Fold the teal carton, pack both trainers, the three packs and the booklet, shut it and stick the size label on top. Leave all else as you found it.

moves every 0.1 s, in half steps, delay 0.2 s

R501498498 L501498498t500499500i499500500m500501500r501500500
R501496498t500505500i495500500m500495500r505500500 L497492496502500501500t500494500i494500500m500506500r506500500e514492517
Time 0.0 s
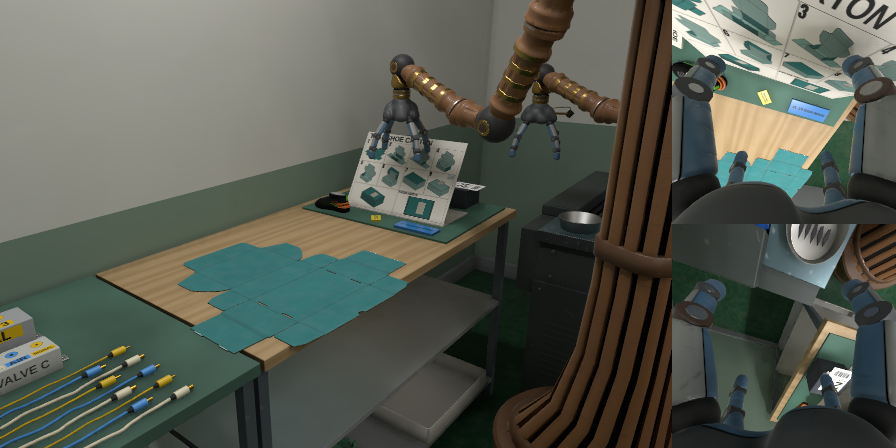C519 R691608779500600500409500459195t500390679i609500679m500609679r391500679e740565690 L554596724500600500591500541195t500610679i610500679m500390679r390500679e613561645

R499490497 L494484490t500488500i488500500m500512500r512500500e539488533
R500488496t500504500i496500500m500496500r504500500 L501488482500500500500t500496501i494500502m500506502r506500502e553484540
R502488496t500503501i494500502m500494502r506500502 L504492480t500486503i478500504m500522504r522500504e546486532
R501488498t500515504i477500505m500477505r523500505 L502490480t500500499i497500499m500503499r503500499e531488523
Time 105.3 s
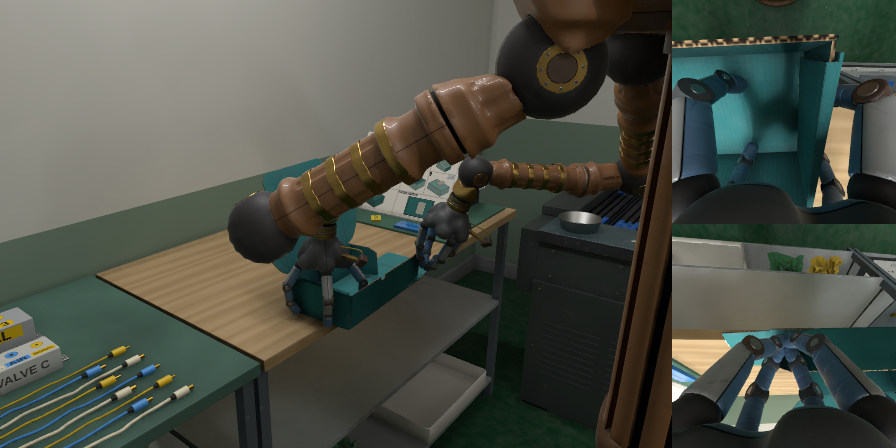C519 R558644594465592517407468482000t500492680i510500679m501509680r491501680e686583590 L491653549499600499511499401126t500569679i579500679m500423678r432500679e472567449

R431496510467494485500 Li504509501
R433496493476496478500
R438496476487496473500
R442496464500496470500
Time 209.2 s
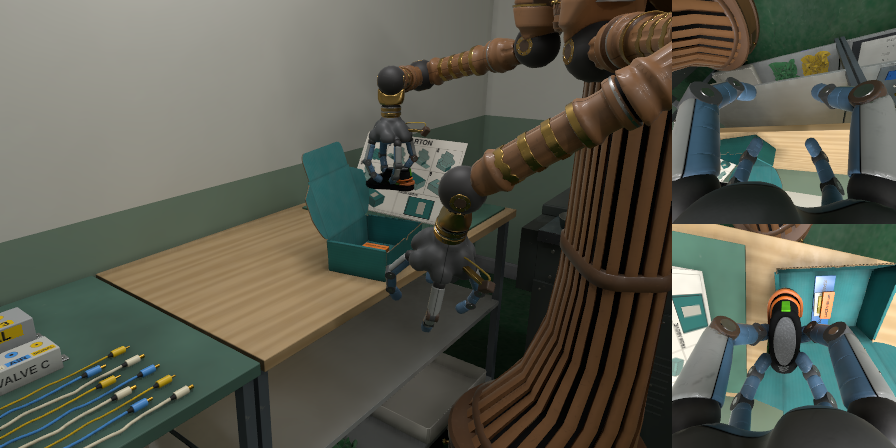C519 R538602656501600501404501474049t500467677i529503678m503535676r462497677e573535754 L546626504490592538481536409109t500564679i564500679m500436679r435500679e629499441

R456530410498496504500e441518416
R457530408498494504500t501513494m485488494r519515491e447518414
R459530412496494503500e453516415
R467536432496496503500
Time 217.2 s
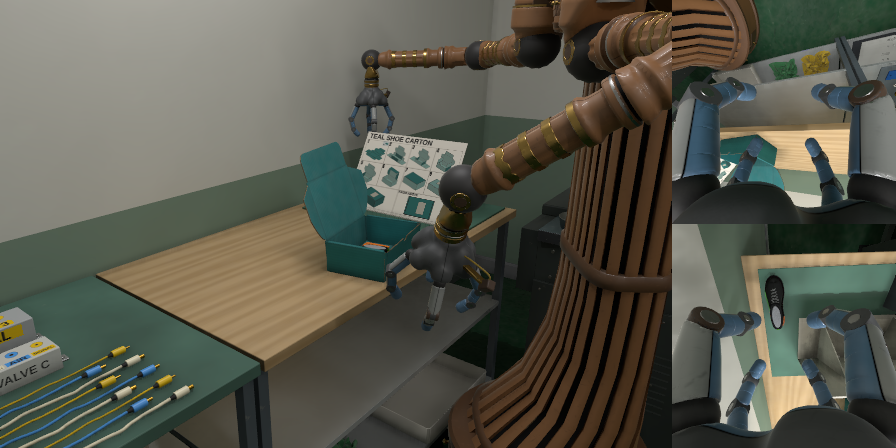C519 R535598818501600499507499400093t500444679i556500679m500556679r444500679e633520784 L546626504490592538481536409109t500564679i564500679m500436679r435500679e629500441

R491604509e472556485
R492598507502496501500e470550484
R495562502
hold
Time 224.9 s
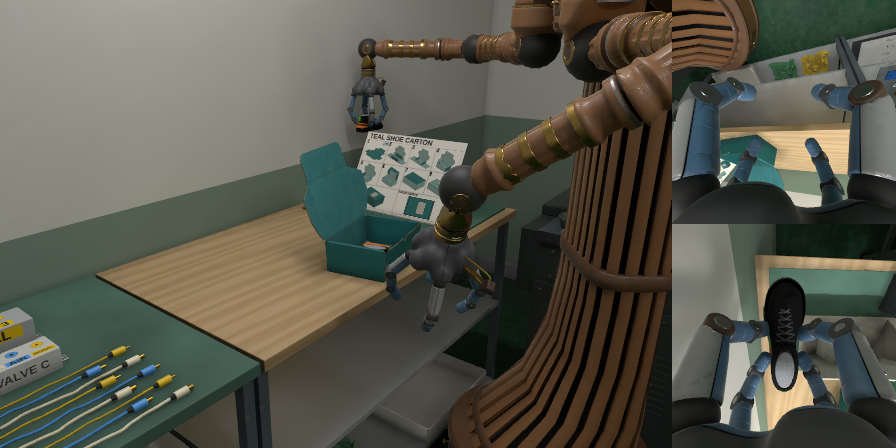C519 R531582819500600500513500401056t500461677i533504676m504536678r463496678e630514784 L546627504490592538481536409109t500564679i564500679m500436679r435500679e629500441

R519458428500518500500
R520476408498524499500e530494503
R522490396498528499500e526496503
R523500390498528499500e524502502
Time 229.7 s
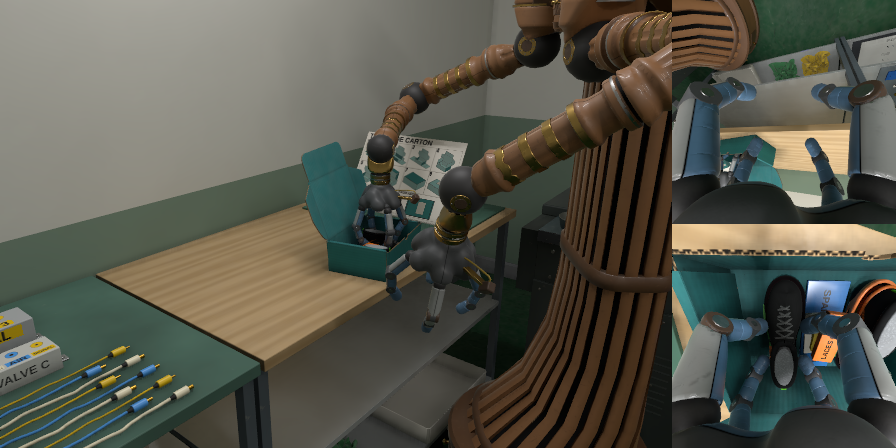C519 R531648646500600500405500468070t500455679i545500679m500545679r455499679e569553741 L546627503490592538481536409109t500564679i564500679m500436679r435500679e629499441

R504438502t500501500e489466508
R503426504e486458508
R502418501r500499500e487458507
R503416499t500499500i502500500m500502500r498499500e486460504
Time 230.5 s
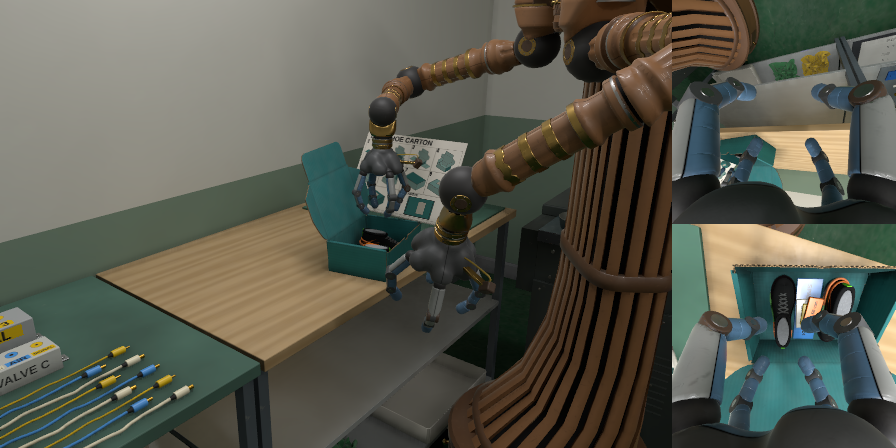C519 R532620645499600500405499468073t500454679i546500679m500547679r453500679e565540744 L546626503490592538481536409109t500564679i564500679m500436679r435500679e629500441

R521466470
hold
R504500502
hold
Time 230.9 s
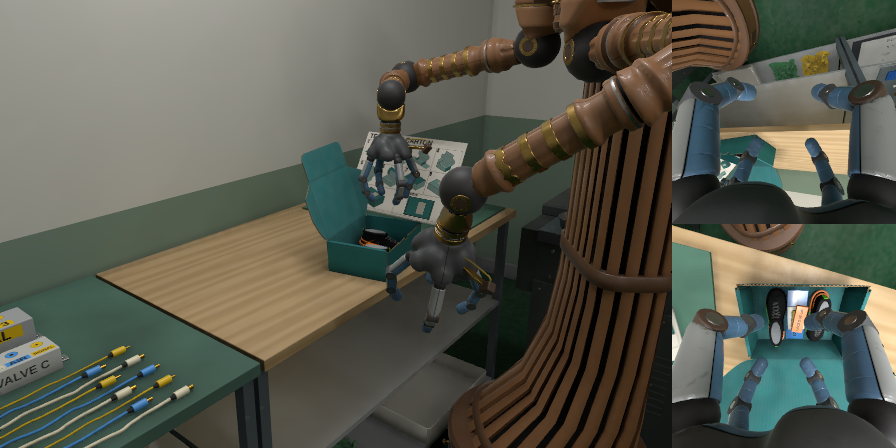C519 R537609638499600500405499468084t500448679i552500679m500551679r449500679e560535740 L546627503490592538481536409109t500564679i564500679m500436679r435500679e629500441

hold
hold
R504500502
L503498504
R503500504
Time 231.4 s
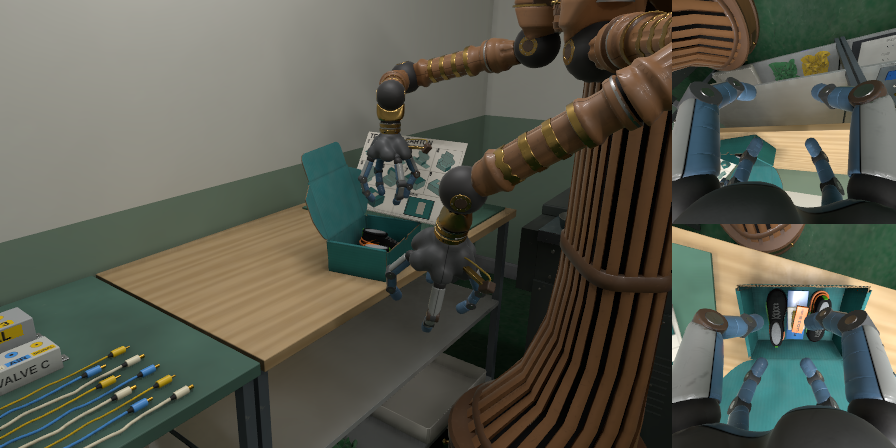C519 R537610638500600500405500468084t500448679i552500679m500552679r449500679e560535740 L546627503490592538481536409109t500564679i564500679m500436679r435500679e629499441

hold
hold
hold
B499503497
B495511487
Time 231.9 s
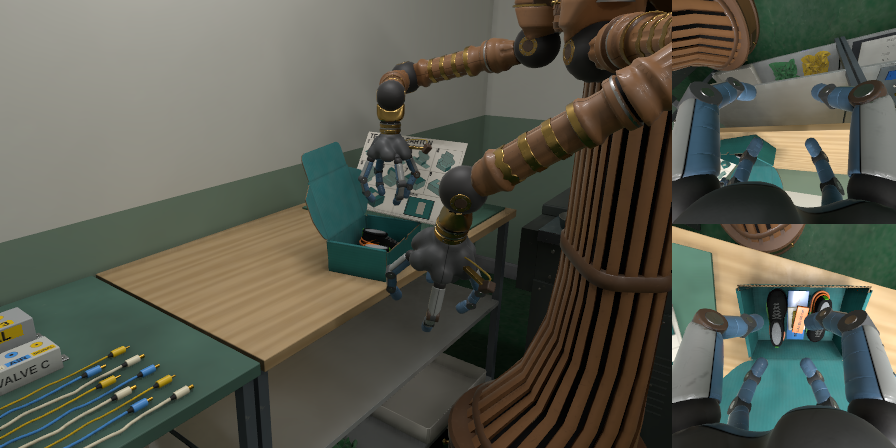C519 R537610638500600500405500468084t500448679i552500679m500552679r449500679e560535740 L546626504490592538481536409109t500564679i564500679m500436679r435500679e629499441

B491522473
B487533460
B484543450
B481549443
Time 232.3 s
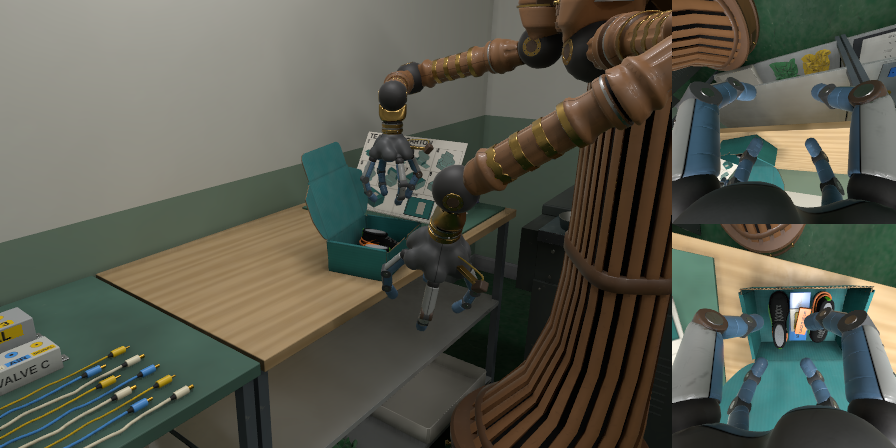C519 R539610639500600500404500472084t500448679i552500679m500552679r449500679e567535739 L543626504492592538477536409109t500564679i564500679m500436679r435500679e624499437

B481551440
B481550440
B483547443
B485541450
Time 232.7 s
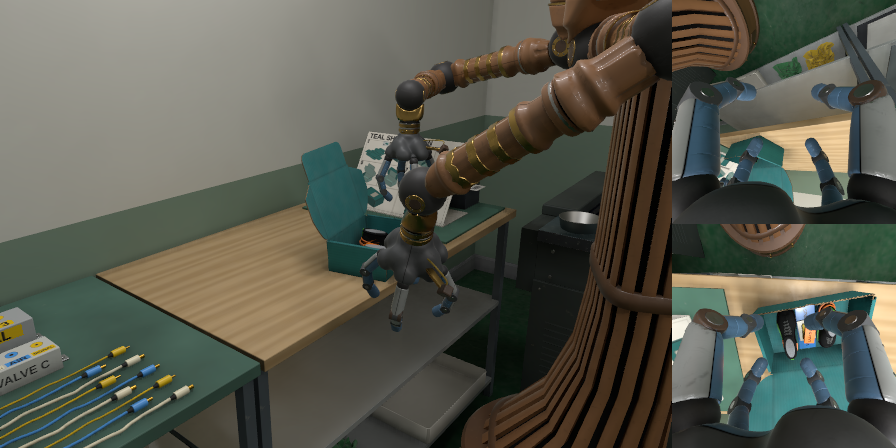C519 R552610637500600500401500489084t500448679i552500679m500552679r449500679e595535731 L533626503498592540462536415109t500564679i564500679m500436679r435500679e600499425

B488532461
R503500504 B491521474
B496510488
hold
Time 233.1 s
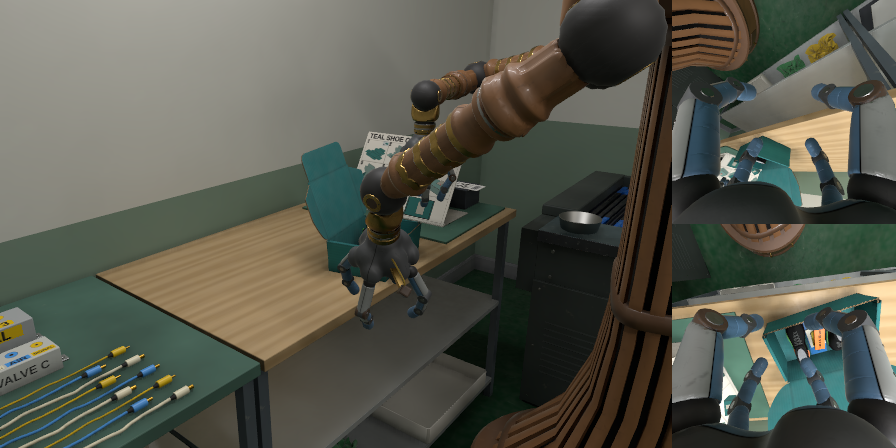C519 R561610634500600500400500504084t500448679i552500679m500552679r449500679e620536721 L522627505505592539450536422109t500564679i564500679m500436679r435500679e577499418

hold
hold
hold
hold
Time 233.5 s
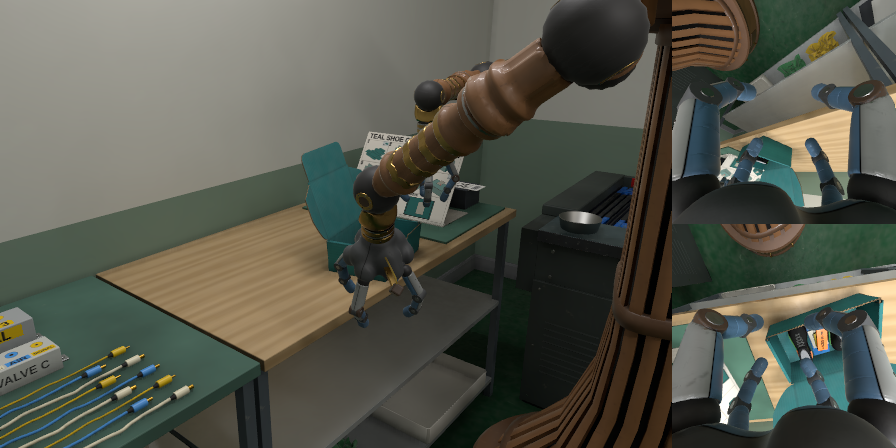C519 R562610635500600500400500506084t500448679i552500679m500552679r449500679e623536720 L521626506505592539448536423109t500564679i564500679m500436679r435500679e574499417

R493486521499480506500t500502500i498500500m500499500r501500500 L485484535502508501500t500499500i499500500m500501500r501500500
R486474547496458512500t500503500i497500500m500497500r502500500 L466468575502514501500t500495499i493500499m500507499r507500499e429502539
R483470561493450512500t500505499i494500499m500494499r506500499 L459462592500518500500t500498500i498500500m500502500r502500500e418498546
R481472560493452512500t500503500i498500500m500498500r502500500 L459460592500518500500t500495500i495500500m500505500r505500500e420498550
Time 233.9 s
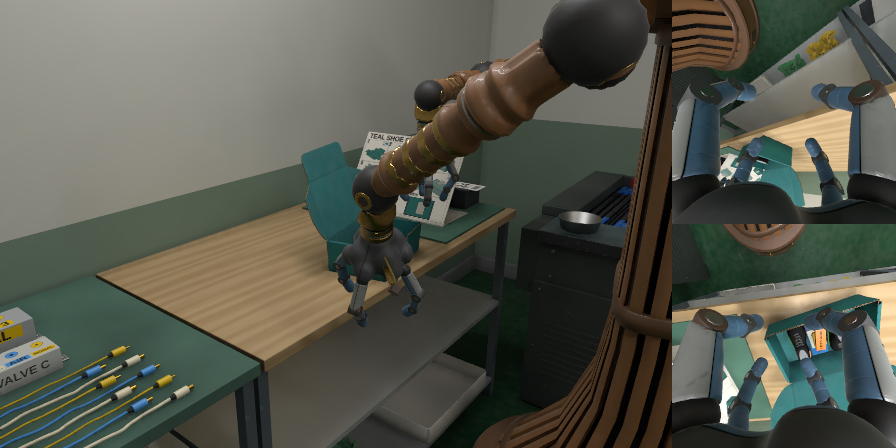C519 R561609635498600500400498500084t500448679i552500679m500552679r449500679e624534721 L519625508506592540446537424109t500564679i564500679m500436679r435500679e572500418

R481472556495452513500t500504499i496500499m500496499r505500499 L459462587502518501500t500498500i497500500m500503500r503500500e428502549
R480470553495452513500t500508498i489500497m500490497r511500497 L460462583502516501500t500493498i489500498m500511498r511500498e430508553
R479472552495452513500t500501500i499500500m500498500r502500500 L461464581502516501500t500496500i496500500m500504500r503500500e435508553
R473474554495452513500t500505499i494500499m500493499r506500499 L461462584504518502500i497500500m500503500r503500500e434506560
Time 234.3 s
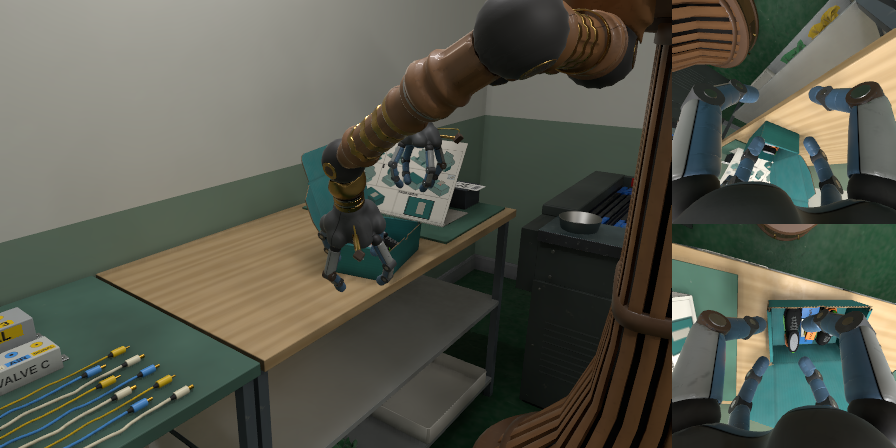C519 R556603648490599493408488463075t500453679i548500678m500548679r453500679e636528728 L510617528511591539436537432099t500559679i559500679m500441679r441500679e555499428

R469476556495452513500t500498501i503500502m500503502r496500502 L459464587504518502500t500493499i491500498m500509498r509500498e433506564
R469478556495452513500t500499501i501500501m500501501r498500501 L459464587502516501500t500497501i496500501m500504501r504500501
R467482557495452513500t500498501 L460464585502516501500t500496500r503500501
R461482556495452513500t500501500i500500501r500500501 L460462585501516503500t500498500i498500500m500502500r502500500e446506571
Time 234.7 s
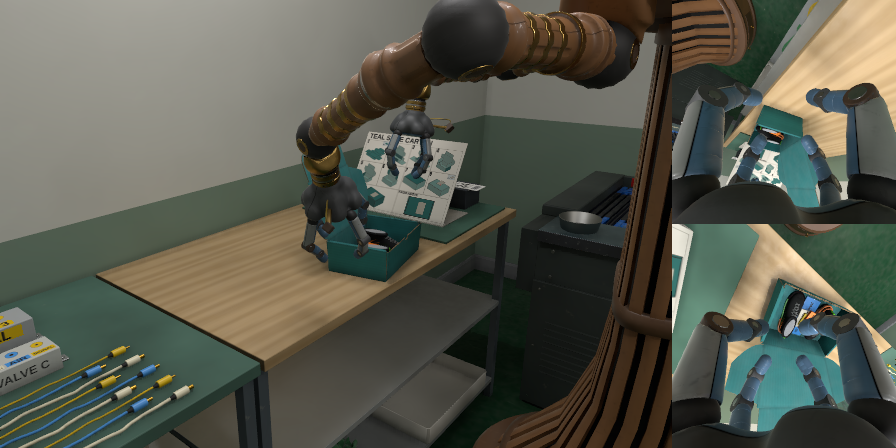C519 R550597660485598484429478433064t500458678i542500678m500541678r459500678e645525731 L500609547516591539428537442086t500554678i552500678m500448678r447500678e541499441

R459482555495452513500t500504499i495500499m500495499r506500499e498508499 L460462585501516503500t500491498i487500497m500513497r512500497e445504580
R456484556494450515500t500502500i498500500m500499500r502500500e490506497 L460462585502518501500t500496500i496500500m500504500r504500500e445508580
R455484558496450516500t500503500i495500499m500496499r505500499 L460462583504516502500t500497501i499500501m500501501r502500501e450510584
R456486556497452514500t500507498i490500497m500490497r510500497 L461466584504516502500t500500501i499500501m500501501r500500501e455508587
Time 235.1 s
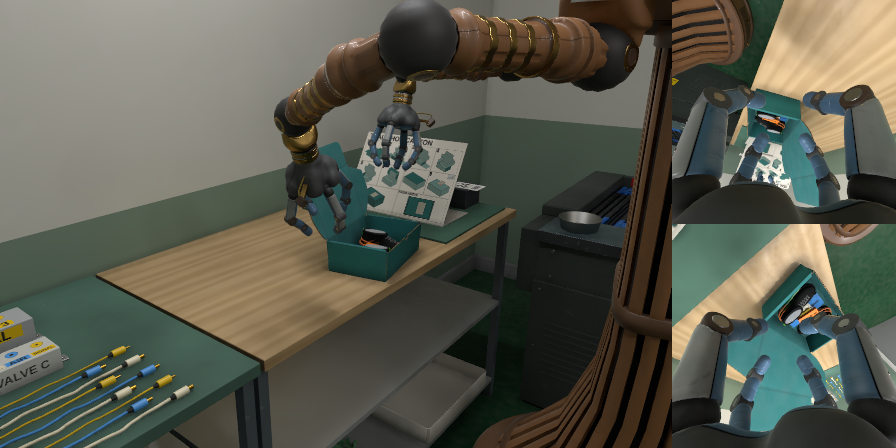C519 R541593672483595474461470413065t500457678i543500679m500543678r457500679e648526732 L491602566520591537421537452074t500548678i546500678m500454678r454500677e529501456

R454486555497452514500t500501500i498500500m500498500r502500500 L461464584502516501500t500493498i489500497m500511497r510500497e457510593
R454486555495452513500t500505499i493500498m500493498r507500498 L460462585502516501500t500497501i497500501m500503501r503500501e459512596
R454484555495452513500t500497501i505500502m500504502r495500502 L459462585503516504500t500497501i499500501m500501501r502500502e463508601
R457488550498456512500t500498501m500504502 L462468577503516504500t500501501i501500501m500499501r498500502e472506598
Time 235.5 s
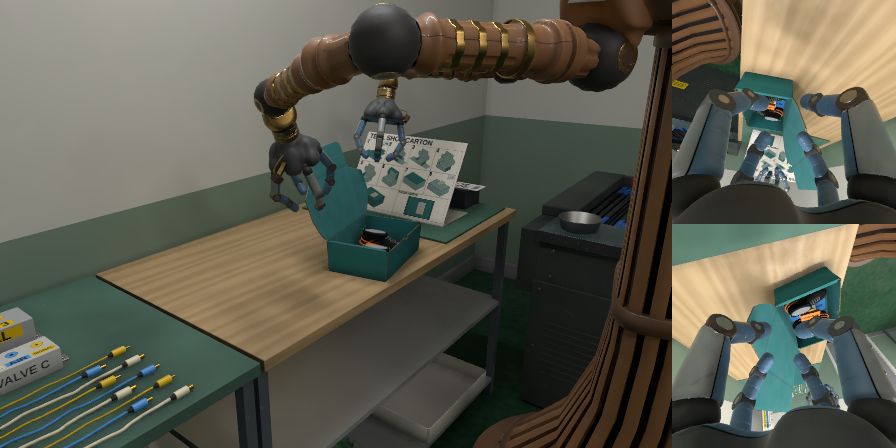C519 R530590684485592464500464407053t500463677i535500677m500535677r465500677e643527731 L482594584525590535415538463065t500544678i541500678m500459678r458500677e519502475

R475492530500474509500 L479478548502510501500t500494498i492500498m500508498r508500498e484510564
R493492508 Lt500498500i501500500m500499500r501500500
Lm500498501
R507498495502500501500 L506498494
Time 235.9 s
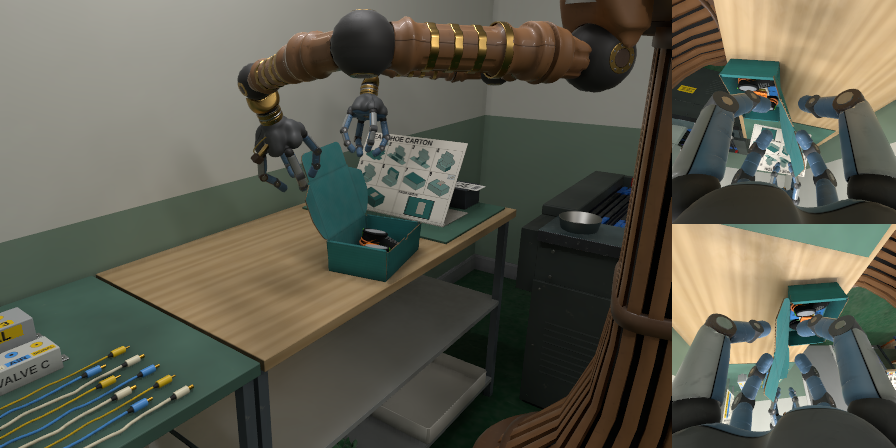C519 R521588695490590457530462413058t500461679i539500679m500539679r461500679e634528727 L473588600529590533411538474058t500540678i537500678m500462678r461500678e513503492

R504498497 Li502500501
R500500500 Lr499500500
hold
hold
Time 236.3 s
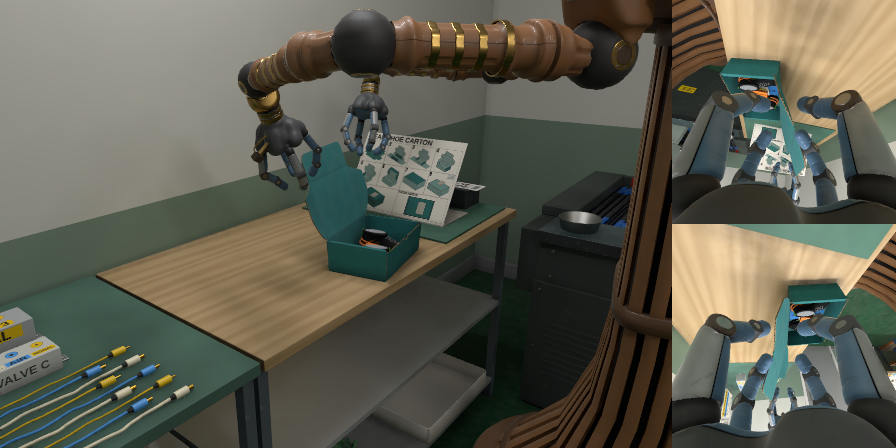C519 R522587694489590458531463413059t500460679i540500679m500539679r461500679e634527727 L474587600528590533411538474059t500539679i540500678m500461679r461500679e513503492

R503498499 L503498499
R502496501
L503498499
R503498499
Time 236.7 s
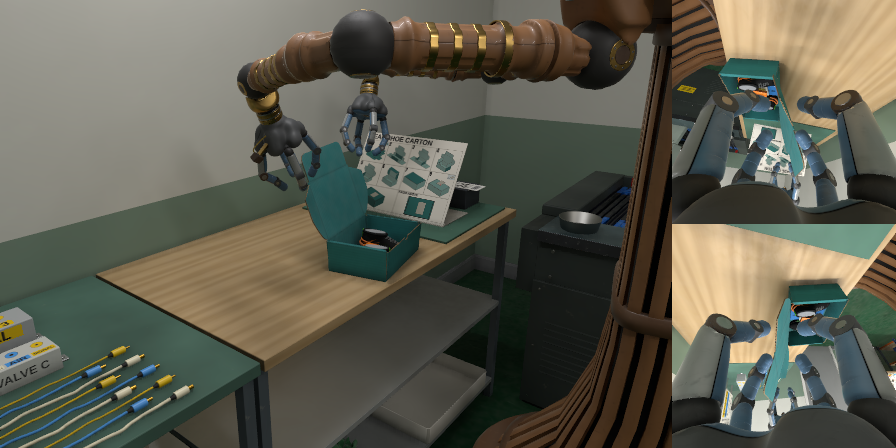C519 R521587694490590458531463413059t500460679i540500679m500539679r461500679e634527727 L473587600528590533411538473059t500539679i540500679m500461679r461500679e513503492

hold
hold
Le498516508
Re489504494 Le498542504
Re489504494 Le499560502
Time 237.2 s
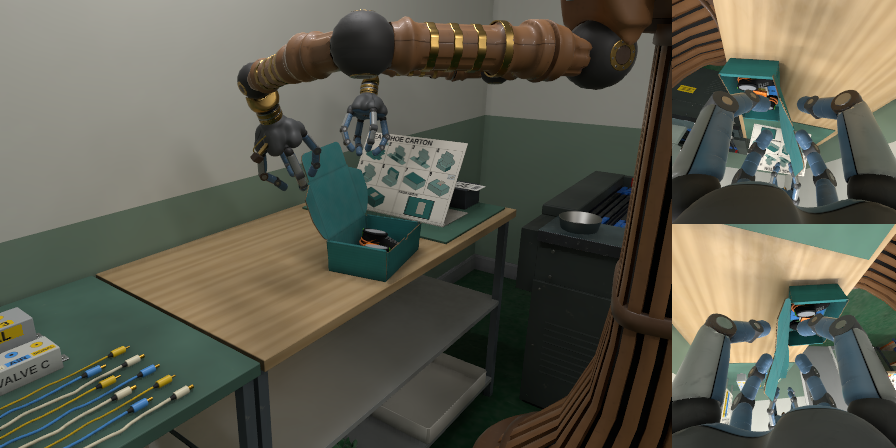C519 R521587695490590458531463413059t500460679i540500679m500539679r461500679e634527727 L473587600528590533411538473059t500539679i540500679m500461679r461500679e513503492

Le500564504
Le501564507
Le501562510
Le504566514
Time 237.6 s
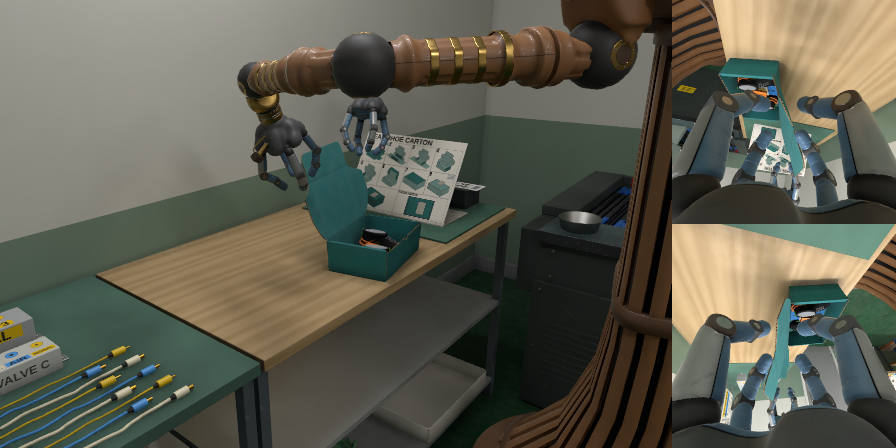C519 R521587695490590458531463413059t500460679i540500679m500539679r461500679e634528727 L474587600528590534411538474059t500539679i540500679m500461679r460500679e513513491

L503498499e505564516
Le505560521
Le507564524
Le508560527
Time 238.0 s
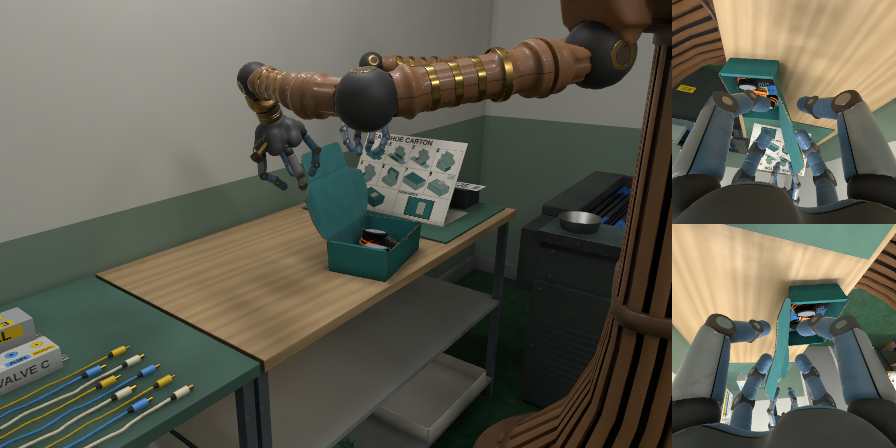C519 R521587695489590458531463413059t500460679i540500679m500539679r461500679e634528727 L473587600528590534411538474059t500539679i540500679m500461679r460500679e515526491

Le509558530
Le510556533
Le510552535
Le510548535
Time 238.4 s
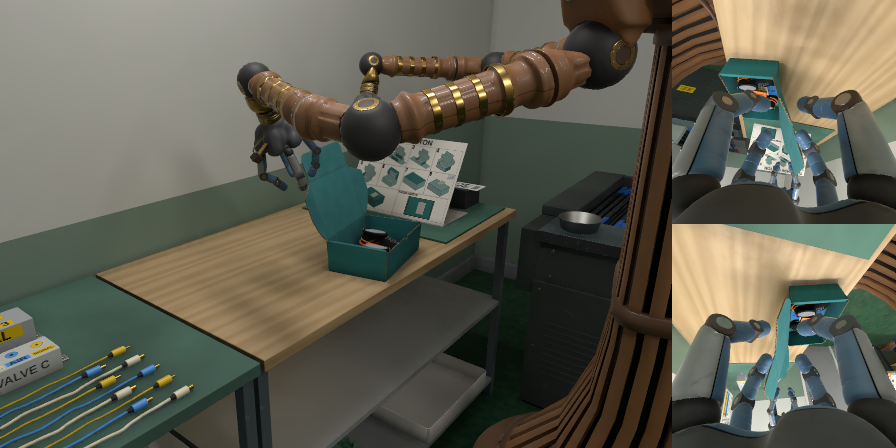C519 R521587695490590458531463413059t500460679i540500679m500539679r461500679e634528727 L473587600528590534411538474059t500539679i540500679m500461679r460500679e517540494

L503500499
Le500508516
hold
hold
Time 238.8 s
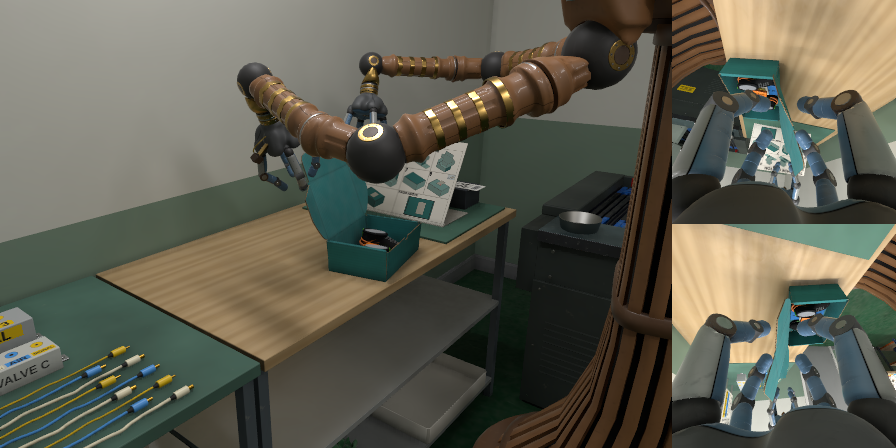C519 R521587695490590458531463413059t500460679i540500679m500539679r461500679e634528727 L474588600528590534411538474059t500539679i540500679m500461679r460500679e519550499

hold
Re488510493
Re486532488
Re484550482
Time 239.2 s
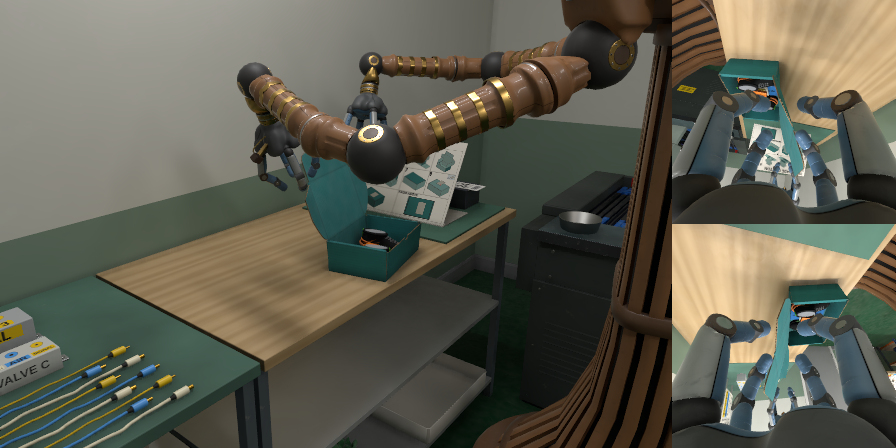C519 R521587695490590458531463413059t500460679i540500679m500539679r461500679e634528727 L473587600528590533411538474059t500539679i540500679m500461679r460500679e519550499

Re482556479
Re480550478
Re481548476
Re480548473
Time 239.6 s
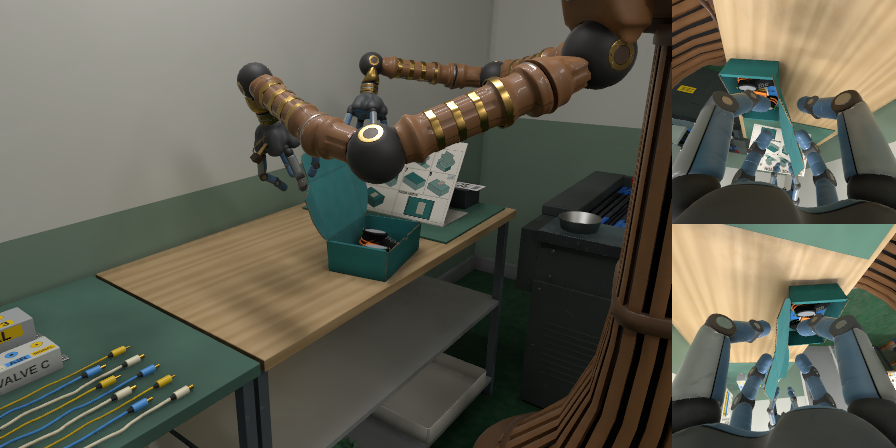C519 R521587695489590458531463413059t500460679i540500679m500539679r461500679e633537724 L473588600528590533411538474059t500539679i540500679m500461679r460500679e519550499

Re479546472
hold
hold
hold
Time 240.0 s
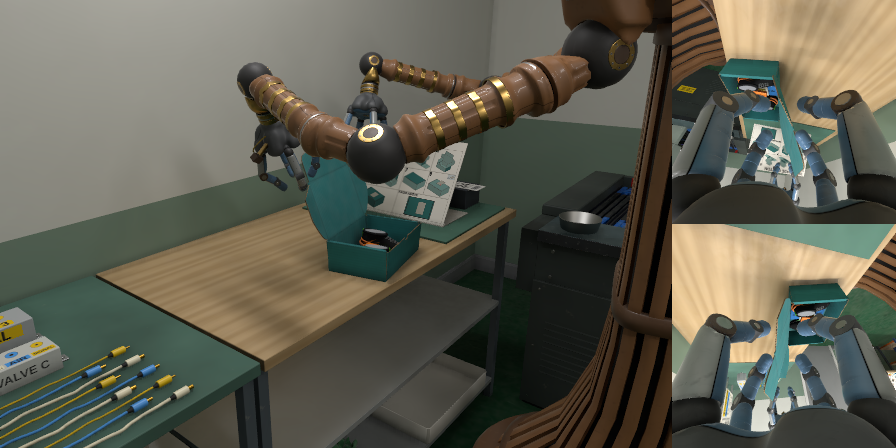C519 R521587695489590458531463413059t500460679i540500679m500539679r461500679e631548720 L473587600528590533411538474059t500539679i540500679m500461679r460500679e519550499

R492520493500502496500t500501500i499500500m500499500r501500500 L511508501498486499500i499500500r501500500
R483542489498504492500t500503499i496500498m500495498r505500498 L519518506495472497500m500501500
R484548484t500511496i484500494m500484494r516500494 L521524507494468499500t500496498i494500498m500506498r506500498
R491540484499502497500t500504500i496500500m500496500r504500500 L520526509495470497500t500498500i498500500m500502500r502500500
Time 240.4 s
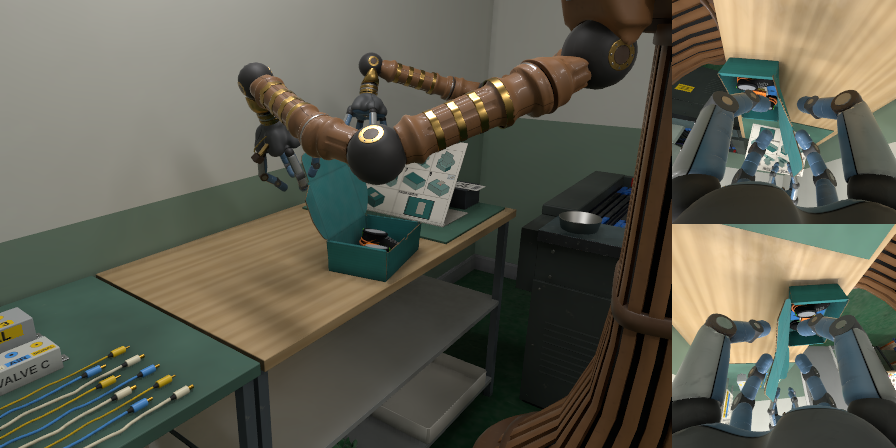C519 R521589694490590458530462412059t500461679i540500679m500539679r461500679e630549719 L474588601527590534413538470059t500539679i540500679m500461679r461500679e520551499

R496536482t500499501i503500502m500503502r497500502 L519532510496478498500t500496499i494500498m500505498r505500498
R500532484t500502500i498500500m500497500r503500500 L517540514498488499500t500490496i485500494m500514494r514500494
R502532483t500500501i501500501m500501501r499500501 L516546518t500497501i497500501m500503501r503500501
R501530482t500503499i495500498m500494498r506500498 L515546519t500498500i497500500m500503500r503500500
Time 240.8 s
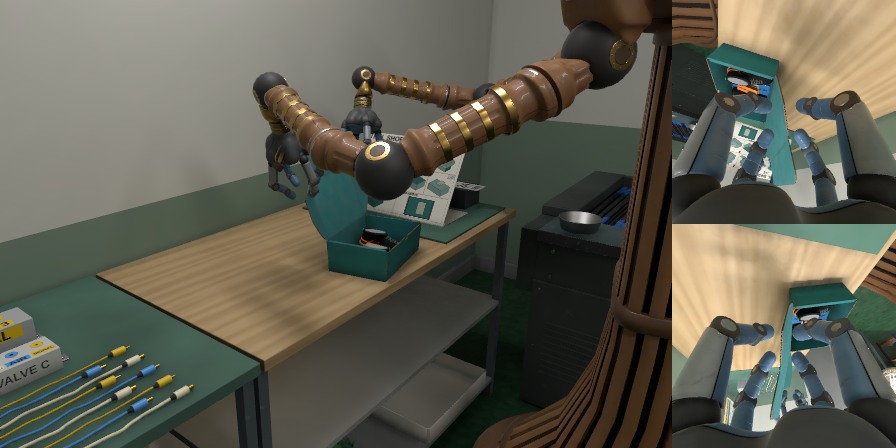C519 R518599691493590456527460413047t500466678i533500677m500533678r467500677e626553715 L478595603521591535422538450053t500537678i536500678m500464678r464500678e523558497

R499518488t500512495i482500492m500482492r517500492 L508528511t500491496i487500494m500513494r513500494
Rt500501500i499500500m500499500r501500500 L505508503t500499500i499500500m500501500r501500500
Rt500507497i491500496m500491496r509500496 Lt500493497i490500496m500510496r509500496
Rt500494504i509500506m500509506r491500506 Lt500506504i509500506m500491506r491500506
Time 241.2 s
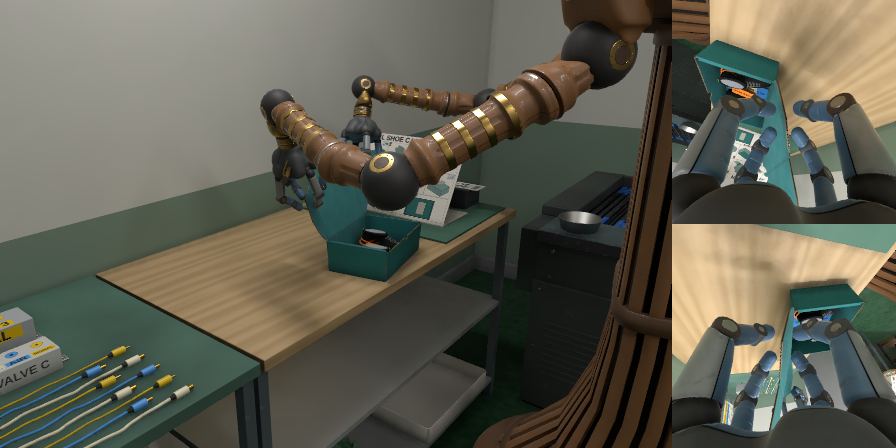C519 R517605688493590456527460413035t500471676i527500675m500526675r474500675e626556713 L480604606521591536423538448036t500529676i526500675m500473675r473500675e526563499

Rt500499503i504500504m500503504r496500504 Lt500501503i503500504m500496504r496500504
Rt500498503i504500504r496500504 Li503500504m500496504r496500504
Rt500503501i498500501m500498501r502500501 Lt500497501i498500501m500502501r502500501
Rt500505500i496500500m500496500r504500500 Lt500495500i496500500m500504500r504500500
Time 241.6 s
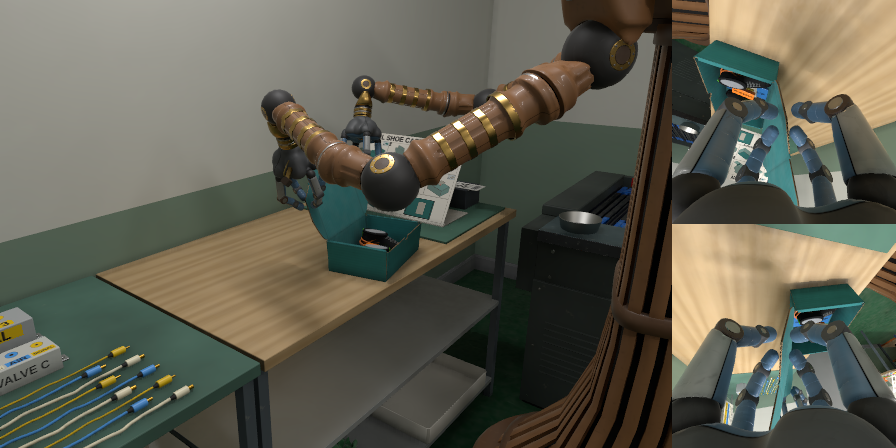C519 R517605688493590457527460413036t500471678i528500677m500526678r473500678e626556713 L480604606521591536423538448037t500529678i526500678m500473678r473500677e526563499

R503498499t500505500i496500500m500495500r504500500 Lt500495500i495500500m500504500r504500500
Rt500505500i496500500m500495500r504500500 Lt500495500i495500500m500505500r504500500
Rt500505500i496500500m500495500r504500500 Lt500495500i495500500m500504500r504500500
Rt500505500i496500500m500495500r505500500 Lt500495500i495500500m500505500r504500500
